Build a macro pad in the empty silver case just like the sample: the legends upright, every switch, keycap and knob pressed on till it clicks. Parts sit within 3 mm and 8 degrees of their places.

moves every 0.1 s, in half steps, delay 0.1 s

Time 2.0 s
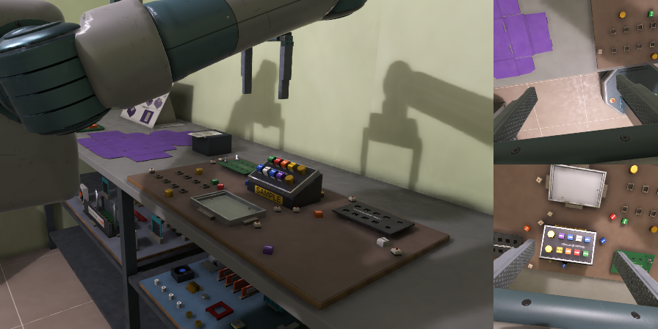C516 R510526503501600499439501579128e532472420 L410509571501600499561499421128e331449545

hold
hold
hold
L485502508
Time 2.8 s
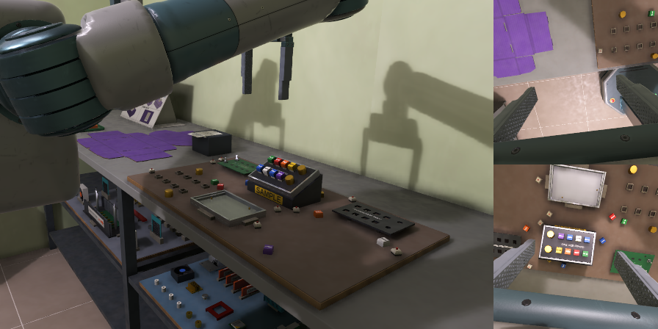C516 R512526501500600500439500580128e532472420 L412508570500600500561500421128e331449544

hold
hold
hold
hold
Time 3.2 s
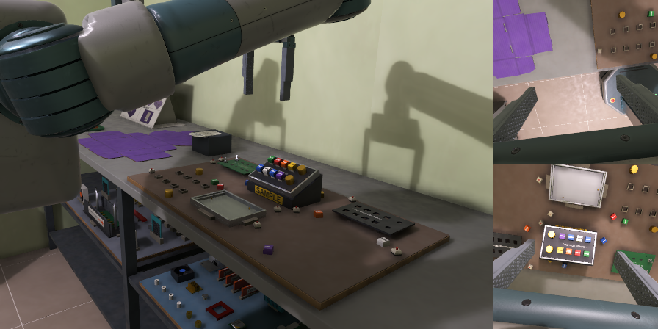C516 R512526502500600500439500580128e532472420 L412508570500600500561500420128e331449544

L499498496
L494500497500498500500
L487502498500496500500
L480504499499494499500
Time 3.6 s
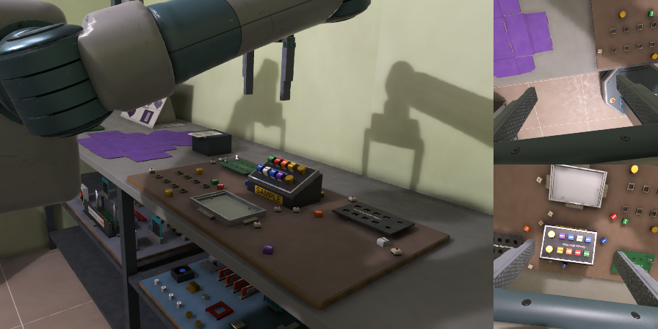C516 R512526501500600500439500580128e532472420 L411508570500600500561500421128e330450544

L475506499499492499500
L469510498499492499500e476516497
L463514498499490499500e470520497
L458518498497488500500e466526498
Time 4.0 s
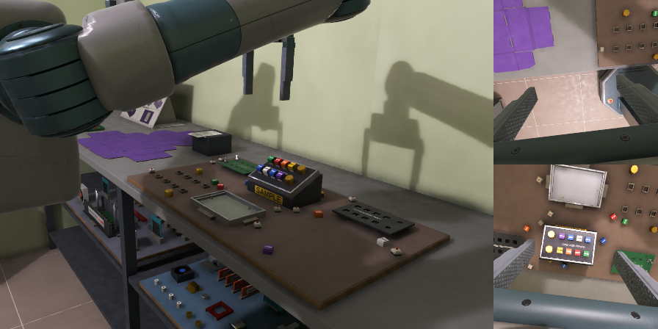C516 R512526501500600500439500580128e532472420 L407510570501600499565498424128e325453544

L456524496496486498500e463532498
L454528493496486498500
L455534492493486498500
L455538489493486498500e460550504
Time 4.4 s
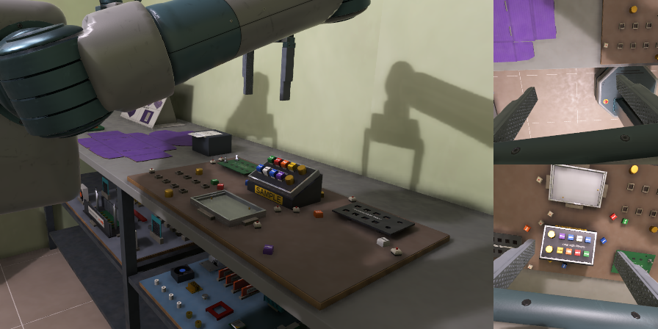C516 R512526501500600500439500580128e532473420 L399515570503600496571495430128e318460544

L458542487493486498500e460554504
L463546483493486498500e463558504
L469550477490488498500
L474554475490490498500
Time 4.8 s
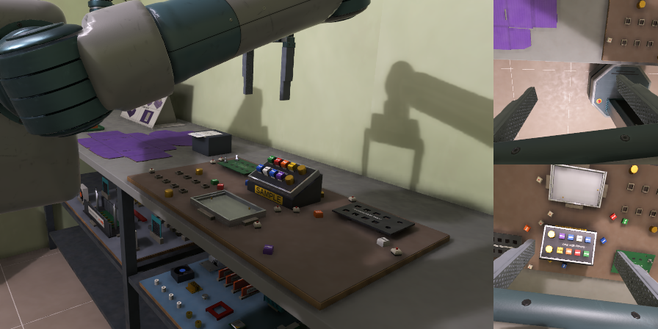C516 R512526501500600500439500580128e532472420 L392523568505600492576491436128e310471544

L482556471490490498500e480574513
L490558468490492498500e485578516
L499558463490494498500e493580519
L508558461492498500500e503582524
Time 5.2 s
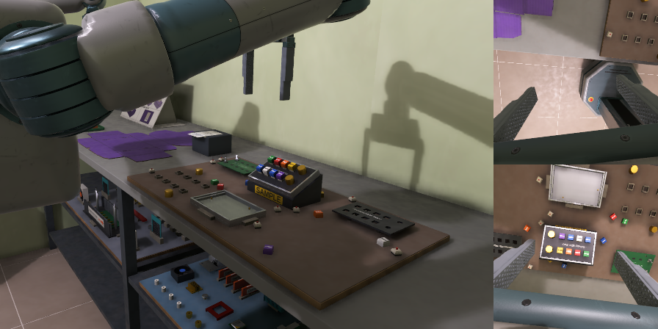C516 R512526501500600500439500580128e532472420 L391533563507599486579486441128e306484546

L516556458492500500500e511584527
L523552457492502500500e521588532
L529548455494504500500e528584534
L536544454494506500500e536580534
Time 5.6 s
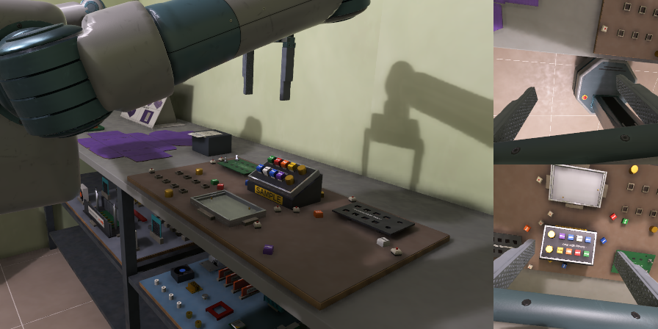C516 R512526501500600500439500580128e532472420 L394543556508598481579483441128e308497550

L541540453497508500500e546574536
Re498504504 L543534453499508501500e552568537
L546528453501510501500e559562538
L549522453503512500500e566550537
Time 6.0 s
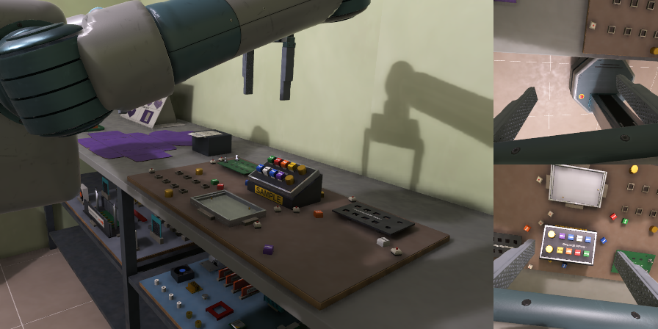C516 R512526501500600500439500580128e532473420 L401549549506598480577482438128e316508556

L552518453504514502500e573540539
L548512457507512502500e568526533
L545508460508512500500e568520530
L542504462508512500500e568514528
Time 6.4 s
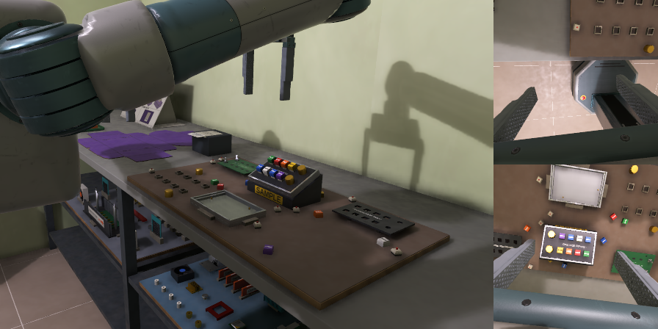C516 R512526501500600500439500580128e532472420 L410552542504599483572486432128e327514562

L539502465510512502500e565512527
L536498468510512502500e565502525
L533498471511512501500e561496520
L530496473511510501500e554494518
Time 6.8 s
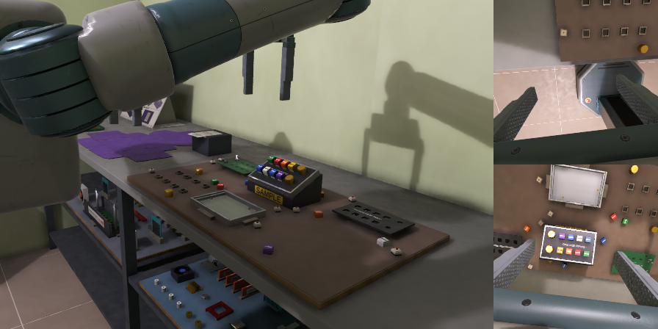C516 R512526501500600500439500580128e532472420 L416553537502599489567491426128e338515566

L525494477511508501500e552492515
L521494478510508502500e547488514
L518494481510508502500e543490512
L514494485508506500500e536490508
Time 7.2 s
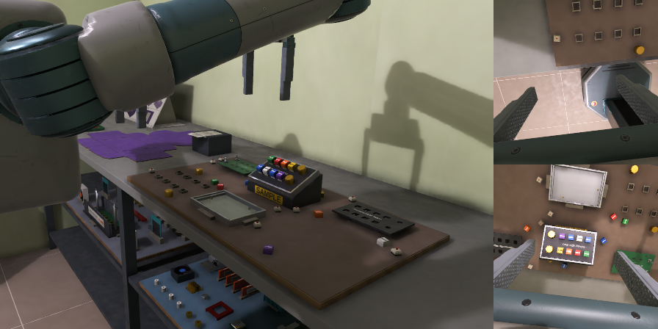C516 R512526501500600500439500580128e532472420 L420552534500600495563496423128e346513569

L511494488508504500500e528492507
L509494492506504500500e521494505
L506494492506504500500e520492504
Le511500503
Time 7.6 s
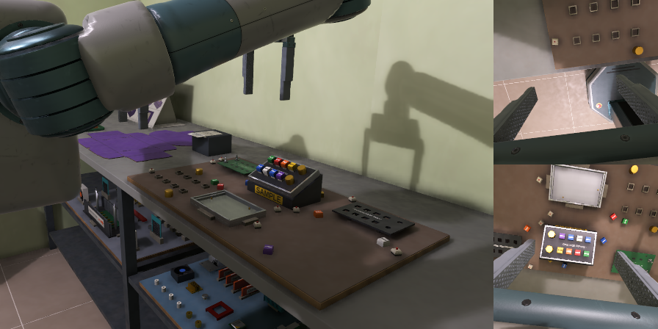C516 R512526501500600500439500580128e532472420 L422552532500600499561499421128e351511570

hold
hold
L500498497
hold
hold
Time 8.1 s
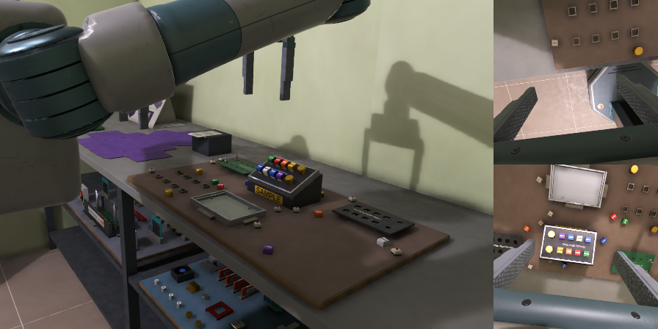C516 R512526501500600500439500580128e532473420 L422552532500600500561500421128e351511570

hold
hold
L500496494
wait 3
R500498494 L502496496
R501498483 L513496494500502500500e514492504
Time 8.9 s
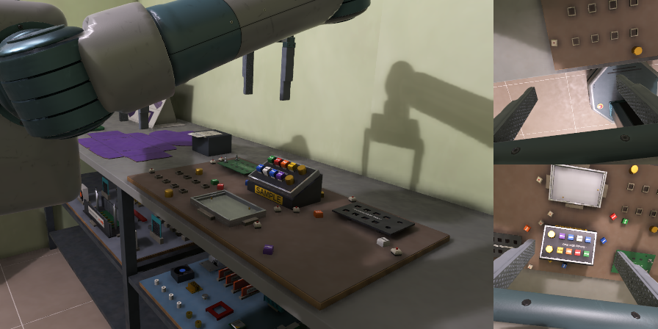C516 R512526501500600500439500580128e532473420 L422551532500600500561500421128e352511570

R503500468 L529494490500504500500e532484506
R506504446 L553492484500508500500e560478510
R509510427 L576490477500512500500e584474510
R512520406 L603488471500516500500e609464510
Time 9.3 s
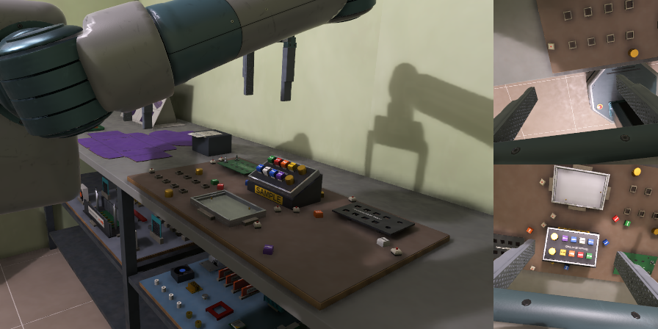C516 R513527496500600500439500580128e536473413 L428551531500600500558500419128e360508571

R513530389 L622486468500520500500e632460502
R512542379 L633486466501522499500e643464495
R512548379 L638486465501522499500e639460487
R512554384 L633488466500520497500e630462480
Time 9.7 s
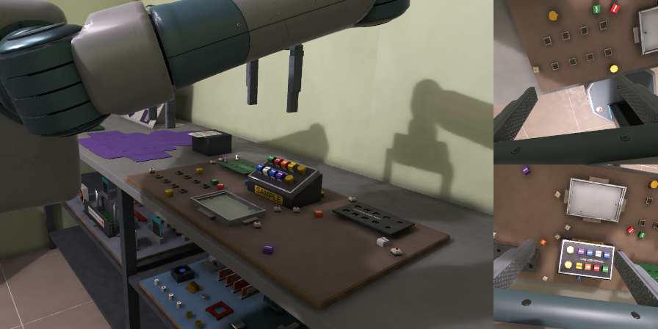C516 R515533478500600500440500580128e543476396 L448549526499600500549500413128e383501571

R510556394 L626490470500520497500
R509554408 L610492473500518497500
R507548427 L592494476500516497500
R504540445 L570496482501512499500
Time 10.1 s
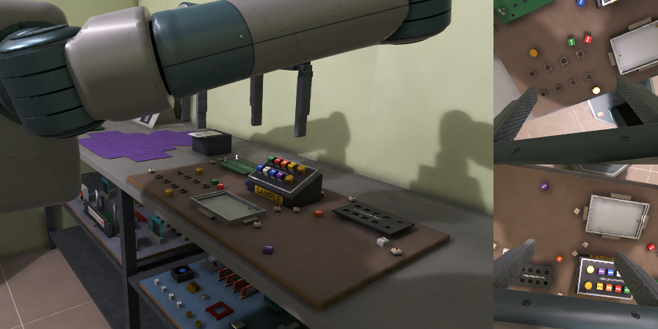C516 R517542461500600500439500580128e548483381 L469548521499600500538500408128e402497567

R502528460 L550498487501508499500
R500518473 L533498492
R498510483 L519498494
L509498498499502499500
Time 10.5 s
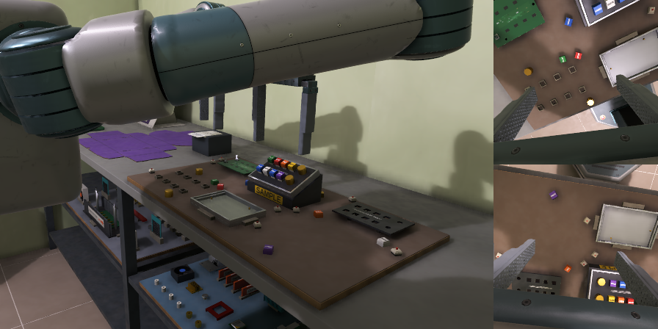C516 R518547454500600500439500580128e549486375 L478547519499600500534500406128e409497564

hold
hold
hold
hold
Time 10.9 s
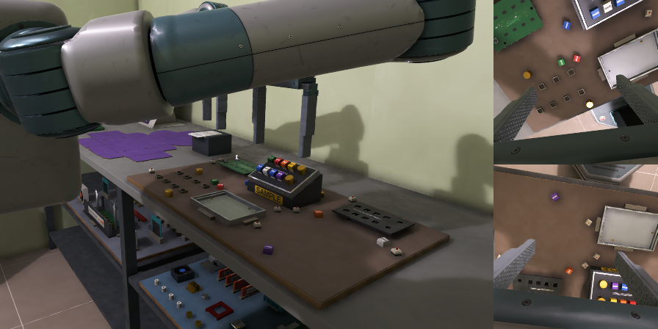C516 R518548454500600500440500580128e549486375 L479547519500600499533499406128e410497564

hold
hold
R497496497
hold
L496498498
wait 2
